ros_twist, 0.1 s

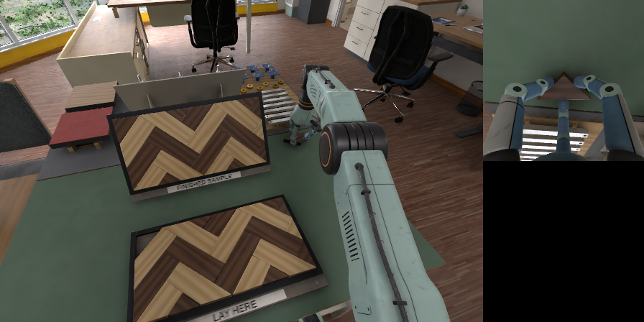R 648 -208 22, 3 1 -100, 37 93 2, 39, tips 0 -26 148, 24 14 147, -25 14 147. Base. Camera 57 188 601, 66 -19 -72, -27 -96 0

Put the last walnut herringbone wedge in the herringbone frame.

twist: {linear: {x: -0.001, y: 0.000, z: 0.008}, angular: {x: 0.00, y: 0.00, z: 0.00}}
gripper: {position: 0.024}
thumb: {thumb_x: 0.000, thumb_y: 0.025, thumb_z: -0.020}
index: {index_x: -0.008, index_y: -0.010, index_z: -0.020}
middle: {middle_x: 0.030, middle_y: -0.020, middle_z: -0.019}
cmd_vel: {linear: {x: 0.000, y: 0.000}, angular: {z: 0.00}}
